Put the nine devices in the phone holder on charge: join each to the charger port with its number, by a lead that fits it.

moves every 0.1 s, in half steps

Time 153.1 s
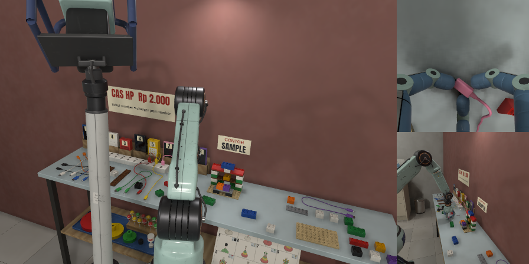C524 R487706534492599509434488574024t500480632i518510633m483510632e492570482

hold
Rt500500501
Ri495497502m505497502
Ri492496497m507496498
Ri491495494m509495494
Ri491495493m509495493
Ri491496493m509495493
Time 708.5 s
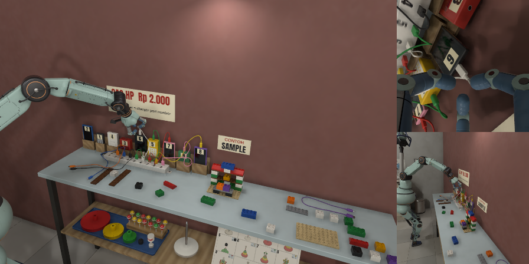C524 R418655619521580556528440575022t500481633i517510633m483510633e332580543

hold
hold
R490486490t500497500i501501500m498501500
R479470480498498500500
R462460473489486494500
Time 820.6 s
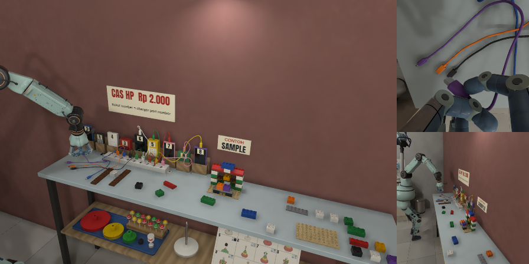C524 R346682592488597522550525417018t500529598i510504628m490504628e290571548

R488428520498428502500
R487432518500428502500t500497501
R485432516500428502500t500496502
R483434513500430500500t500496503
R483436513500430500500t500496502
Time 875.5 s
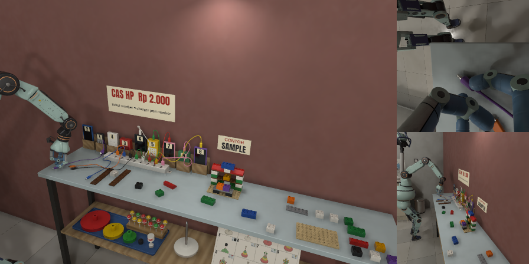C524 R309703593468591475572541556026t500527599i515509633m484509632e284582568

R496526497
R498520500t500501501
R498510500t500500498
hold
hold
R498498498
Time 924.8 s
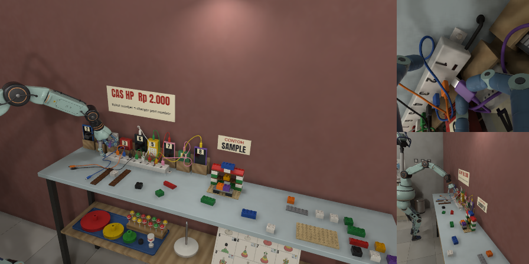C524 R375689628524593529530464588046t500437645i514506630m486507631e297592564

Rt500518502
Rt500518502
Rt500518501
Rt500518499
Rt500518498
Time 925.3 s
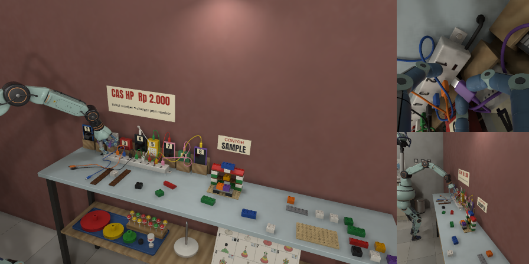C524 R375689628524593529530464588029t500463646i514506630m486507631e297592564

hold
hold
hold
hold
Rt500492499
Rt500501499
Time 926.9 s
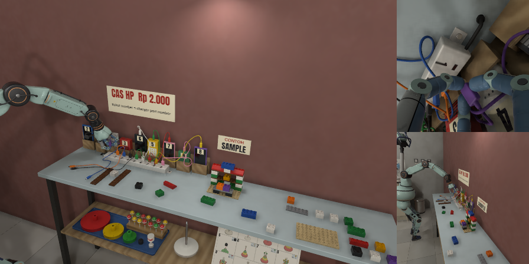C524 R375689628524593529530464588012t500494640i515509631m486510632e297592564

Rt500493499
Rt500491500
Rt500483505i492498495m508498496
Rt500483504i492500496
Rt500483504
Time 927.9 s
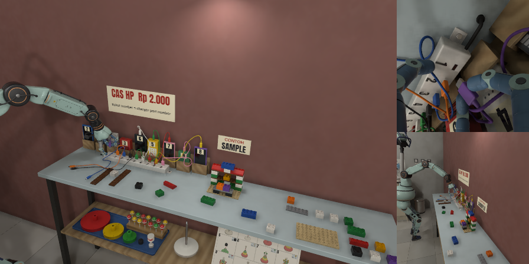C524 R375689628524593529530464588041t500446646i514507631m486508631e297592564

Rt500480498
Rt500487501
Rt500480497
Rt500477494
Rt500477492
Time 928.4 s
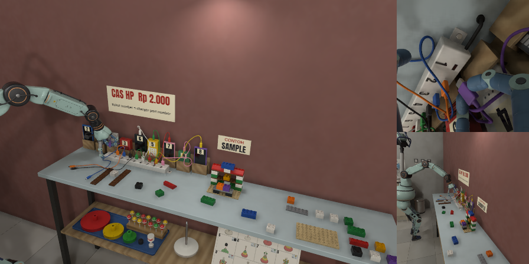C524 R375689628524593529530464588062t500415642i514507631m486508631e297592564

Rt500478490
Rt500479488
Rt500484489
Rt500490492
hold
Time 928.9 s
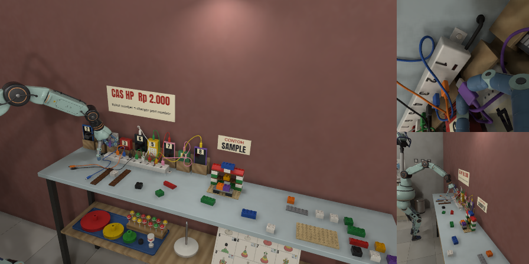C524 R375689628524593529530464588079t500390627i514507631m486508631e297592564

hold
R504514501498500502500
R506526501496500501500
R506530501496500501500
R504524503496500501500
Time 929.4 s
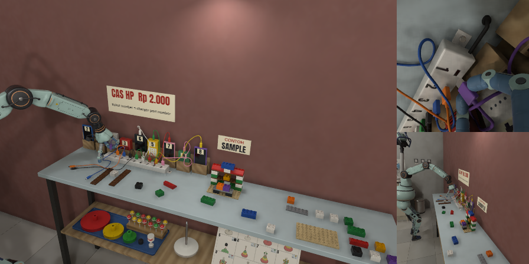C524 R376694628523594527531467589079t500389626i514507631m486508631e299596565

R502516500
hold
hold
hold
R498504500
R496508499
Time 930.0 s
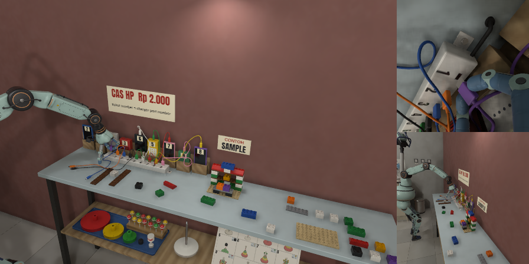C524 R376696628523594526531468590079t500389626i514507631m486508631e299598565

R500510500
R504508501
R504506503
R504502503
R502502500
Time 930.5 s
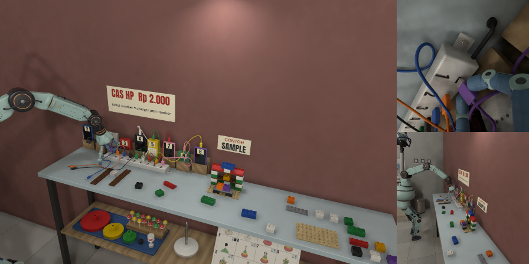C524 R377698629523594526531468590079t500389626i515507631m486507631e300600566

hold
hold
R500502500
R498504500500502498500
R498504498
R500502498
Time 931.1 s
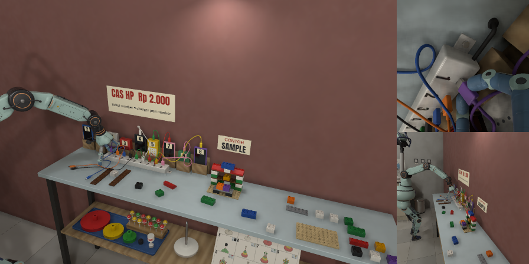C524 R377698628524593526531467589079t500389626i515507631m486508631e300599566

R500502500
R500502500
hold
hold
R500502500
R500504498
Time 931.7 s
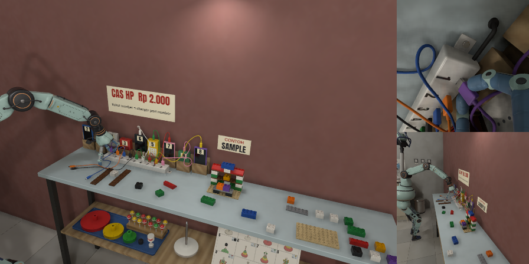C524 R377698628524593526531467589079t500389626i515507631m486508631e300599566

R499504496
R499504494
R499504496
hold
hold
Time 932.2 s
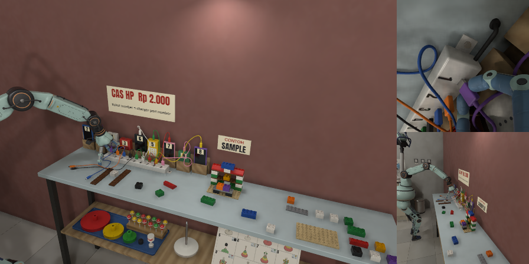C524 R376698628524593526531467589080t500389626i514509631m486509631e300599565

hold
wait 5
R499504496
hold
R497504493
R497504493
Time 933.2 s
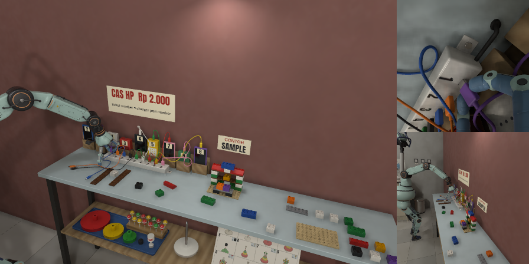C524 R376698627524593526531467589081t500389626i514509631m486509631e299598565

hold
hold
hold
hold
hold
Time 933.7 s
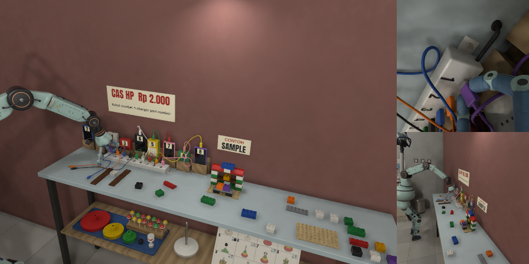C524 R376698627524593526531467589081t500389626i514510631m486509632e299598565

hold
hold
hold
hold
hold
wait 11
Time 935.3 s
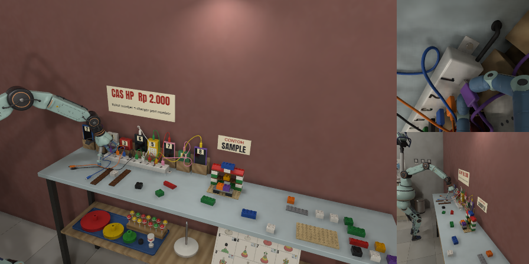C524 R376698627524593526531467589081t500389626i514510631m486509631e299598565

hold
hold
hold
R501502496498498500500
R501502496498496502500
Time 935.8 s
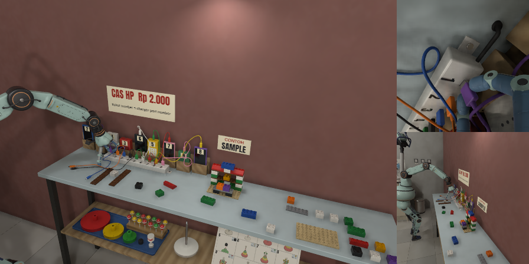C524 R376699627524593526530467589081t500389626i515510631m486509632e299598565

R499502496495496503500
R499500494495496503500
R499500496495494503500
R499502494495494503500
R499502496495494503500
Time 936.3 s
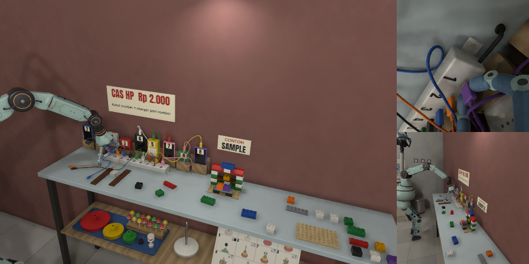C524 R376698626521595524527471592082t500389626i515510632m486509632e300599565

R499502496
hold
hold
R500504498
R500506498
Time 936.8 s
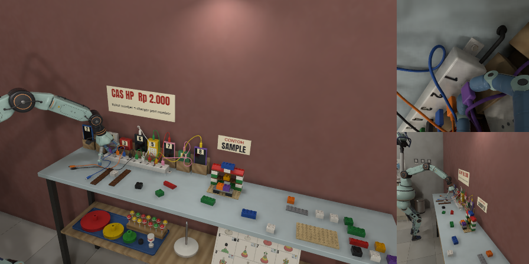C524 R376698626520595523526472593082t500389626i515510632m486509632e301600565

hold
R500508498
hold
hold
hold
R500504498t500530518i501499501m499500501
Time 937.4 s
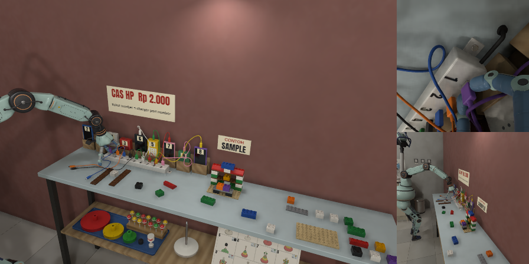C524 R376699626520595523526472593081t500389627i515510632m486509632e301600565

R500500498t500541520
R498498498
R500496498t500526505
R500490498t500518501
R498484500502500500500t500514501
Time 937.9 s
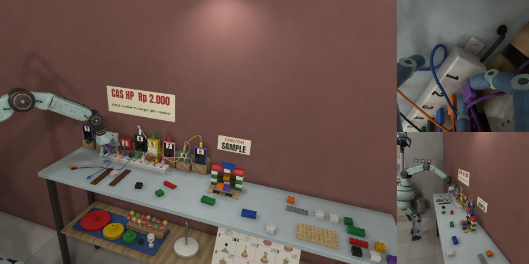C524 R376697626519595523526472593050t500438647i517509633m484510633e301600565

R497478504514504501500t500508500m500499500
R499474506524506500500t500502500
R501472506524506500500t500499500
R499478504520506502500t500497500
R500488502512504500500t500492500
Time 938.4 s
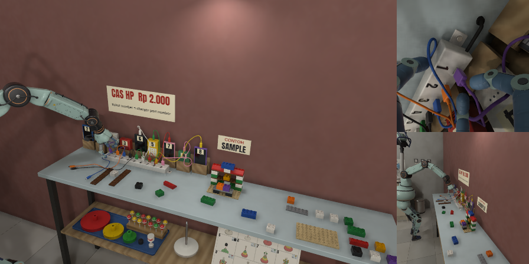C524 R376691627521590539531457585048t500441647i516509633m484509633e299593561

Rt500495502i493496496m507496496
Rt500490500i502502500m497502500
Rt500500499
Rt500499499
hold
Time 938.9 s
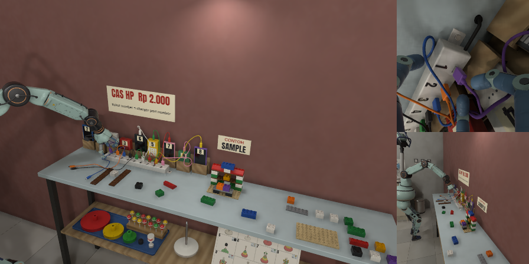C524 R376691627521590539531456584055t500435647i518510633m482510633e299592561

hold
Ri501500500
Rt500495501i496497498m504497498
Rt500503503i489494494m511494494
Rt500513503i484491489m516490489
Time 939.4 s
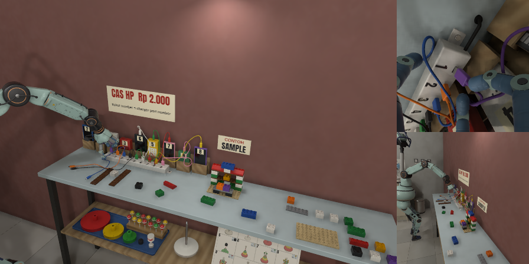C524 R376691627521590539531456584047t500433649i512507630m487507630e299592561

Rt500517502i486492490m515492490
Rt500514500i491495494m509495494
Rt500482497i511507508m489507508
Rt500489497i512509508m488509508
hold
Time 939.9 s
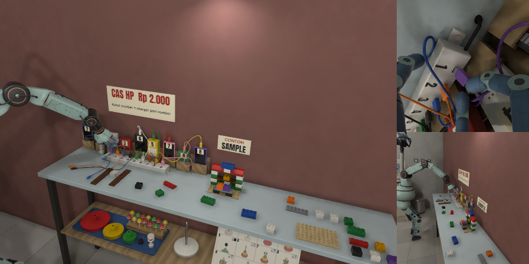C524 R376691627521590539531456584050t500434648i515508631m485508632e299592561

Rt500500498
hold
Rm499501500
Rt500496501i498499499m502499499
Rt500499503i491495495m509495495
Rt500509503i485492490m515491490
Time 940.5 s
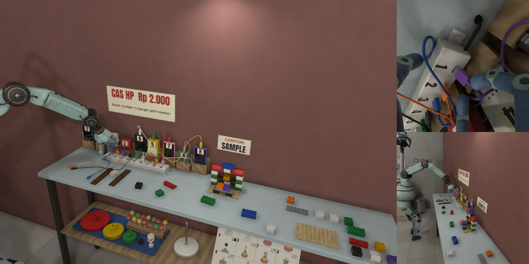C524 R376691627521590539531456584054t500432648i516509632m484509632e299592561

Rt500516502i485491489m516491489
Rt500515501i489494494m511494493
Rt500510500m507497498
Rt500505499
Rt500477497i510508507m490508507
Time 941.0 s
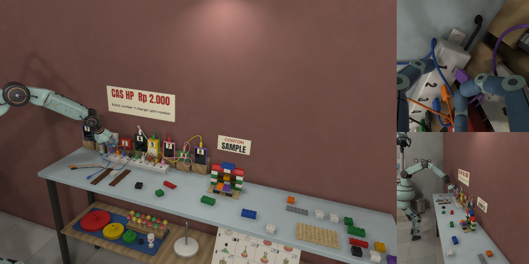C524 R376691627521590539531456584026t500450650i506501626m494501627e299592561

Rt500486497i512509506m487510506
Rt500488497m488509505
Rt500499498
Ri503502501
hold
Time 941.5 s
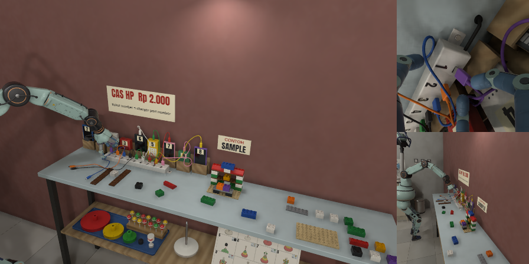C524 R376691627521590539531456584056t500434646i518510632m482510633e299592561

Rt500497501i498499499m502499499
Rt500499503i492496495m508495495
Rt500510504i485492491m515492491
Rt500516503i485491490m516491490
Rt500515500i489494493m511494493
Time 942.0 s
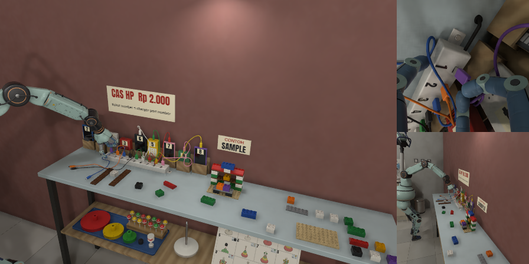C524 R376691627521590539531456584031t500444650i507502625m494503625e299592561

Rt500510499i494497497m506496497
Ri493498498m506498498
Rm507498497
hold
Rt500501500i493499496
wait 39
R497494495
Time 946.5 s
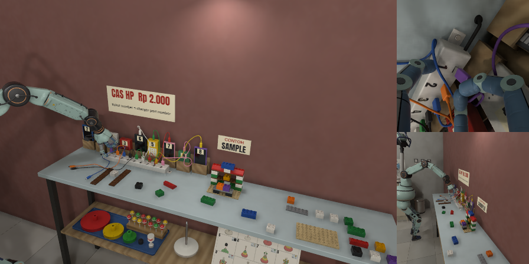C524 R376691627521590539531456584025t500451649i506500627m494500627e299592561

R496486491502500500500t500481497i513511506m487511505
R494484487508500501500t500482498
R494484487516500501500t500485498
R495484485520498500500t500494499
R494484487518498499500t500498499
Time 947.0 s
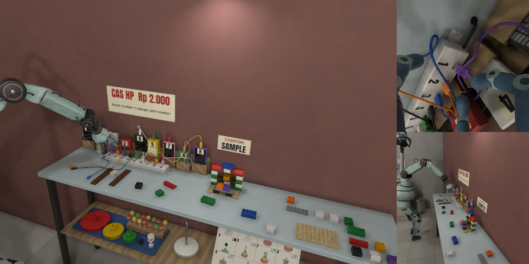C524 R374687624520585548531448580057t500433647i518511632m481511632e298586557

R498490491t500501499
R501498496504500501500
R500500500t500503500
Rt500504500
Rt500504500
Rt500504500
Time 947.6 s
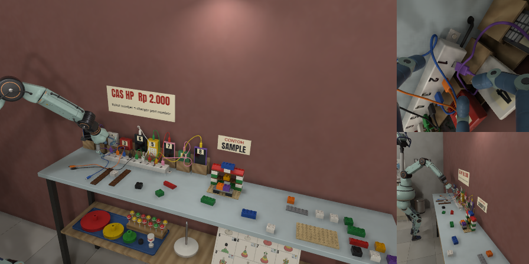C524 R374685623520583552530444577055t500438646i519511633m481511632e298584555

Rt500503500
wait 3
Rt500494501
Rt500495501i495497497m505497497
Rt500503502i491494494m509495495
Rt500511502i488493492m512493493
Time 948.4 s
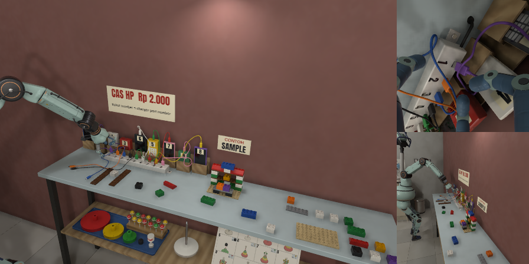C524 R374685623520583552530444577046t500438648i513508629m486508629e298584555

Rt500511501
Ri496498498m505497498
Rt500503500
hold
Rt500501500i500500501
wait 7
Rt500499500
Rt500494498
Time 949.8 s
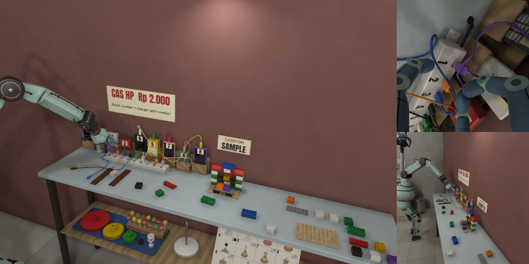C524 R374685623520583552530444577030t500448649i507504626m492504626e298584555

Rt500512500
Rt500514501
Rt500514501
Rt500514499
Rt500514499
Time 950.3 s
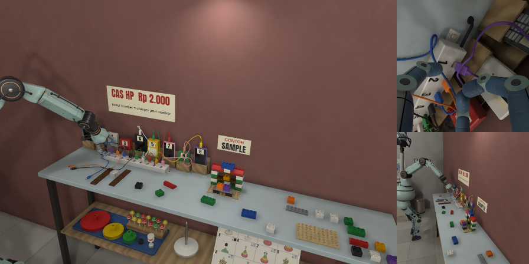C524 R374685623520583552530444577021t500461649i507504626m492504626e298584555

Rt500514498
Rt500514497
Rt500514497
Rt500514496
Rt500513495
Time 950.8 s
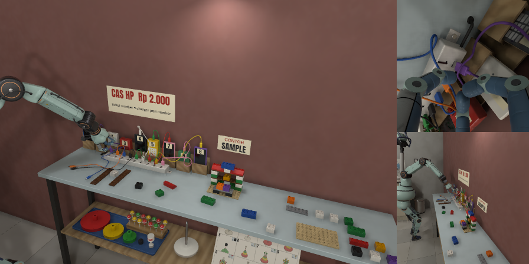C524 R374685623520583552530444577006t500484645i507504626m492504626e298584555

Rt500513495
Rt500513494
Rt500512494
Rt500512493
Rt500512493
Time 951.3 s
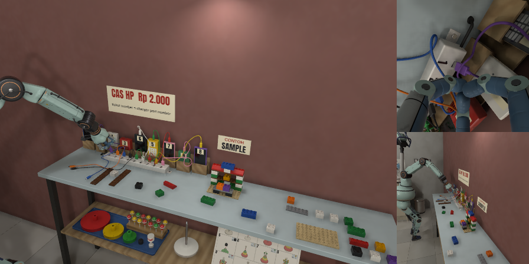C524 R374685623520583552530444577000t500499639i507505626m492505626e298584555

Rt500512492
Rt500512492i500499500
Rt500512491
hold
Rt500512491
hold
Rt500512491
Rt500512491
hold
Rt500508495
Rt500512492
Rt500512491
Rt500512491
Rt500512491
hold
Rt500512491
Rt500512491
hold
Rt500512491
hold
Rt500512491
hold
Rt500508495i497495501m503495501
Rt500512491i501497502m499497502
Ri501497503m499497503
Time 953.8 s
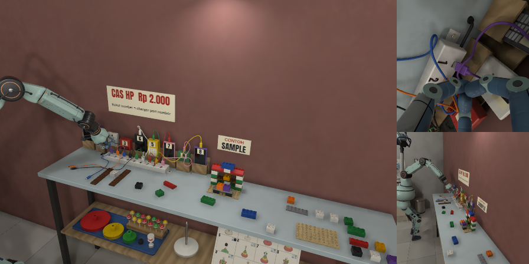C524 R374685623520583552530444577002t500505641i508508628m491508629e298584555

Rt500513491i502498503m498498503
hold
hold
Ri502498503m498498503
Rt500513491
hold
Ri502498503m498498503
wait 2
Rt500512491i502498503m498498503
hold
Rm498498503
Rm498499503
Rt500511492i502498503
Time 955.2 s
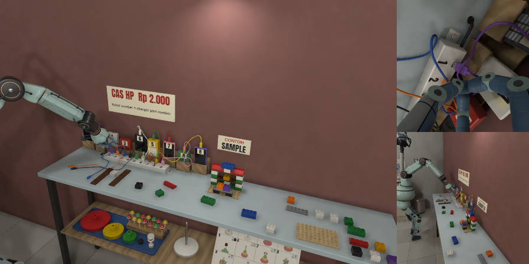C524 R374685623520583552530444577011t500509640i512510634m486508636e298584555

Rm499500502
Rt500506494i500499502m499501502
Ri501500502m499501502
Rt500502497i501500502m498501502
Rt500502497i501501502m498501502
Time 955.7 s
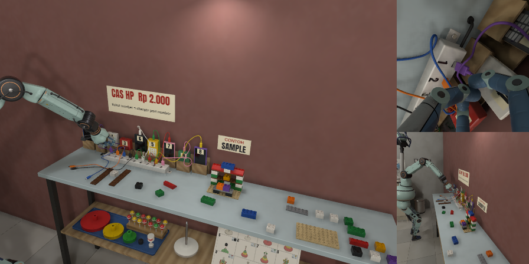C524 R374685623520583552530444577020t500518632i515508637m484509639e298584555

Rt500503495i501501502m498501502
Rt500504494i501501502m498501502
Rt500504494i496498501m504498501
Rt500503495m504498501
Rt500501498i497498501m503498501
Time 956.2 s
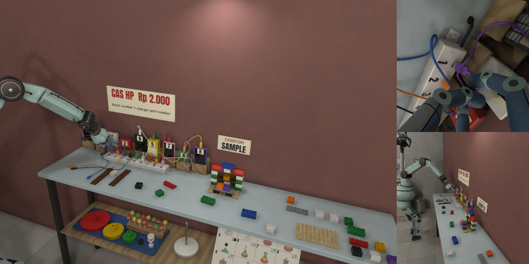C524 R374685623520583552530444577020t500523624i513508640m486508642e298584555

Rt500500499i500500502m500500502
Rt500500499
Ri502501502m498501502
Rt500500498i502501502m498501502
Rt500501498i502501502m498501502
Rt500501498i502501502m498501502
Rt500501497i502501502
Ri502501502
Rt500501497i502501502
Rt500501497i502501502
Rt500501496
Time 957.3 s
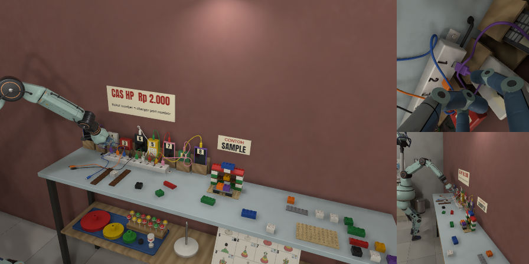C524 R374685623520583552530444577028t500525617i518510646m482510646e298584555

Rt500501496
Rt500501496
Rt500502495
Rt500501494
Rt500501493
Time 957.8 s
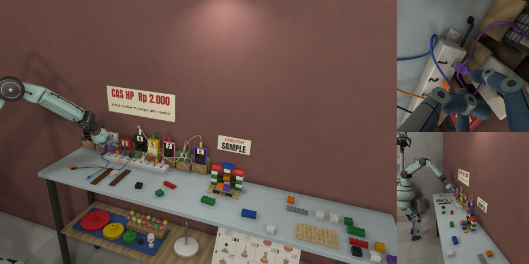C524 R374685623520583552530444577030t500528610i518511647m482510646e298584555

Rt500501493
hold
Rt500500497
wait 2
R497502508506500491500
R494506511510498481500
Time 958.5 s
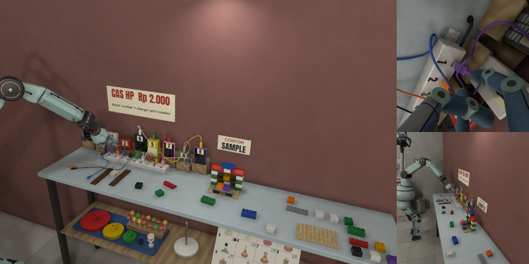C524 R374685624522581554529442576031t500528602i518511647m482510646e298584556

R494508509512498478500
R497508508512498478500
R497508508510498479500
R499510508510498481500
R501514508506500487500
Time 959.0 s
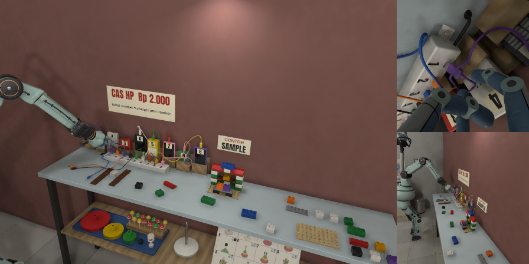C524 R373688627536570562515430570031t500528602i518511647m482510646e296583557

R501516506
R501510504
hold
R502498500500500498500
hold
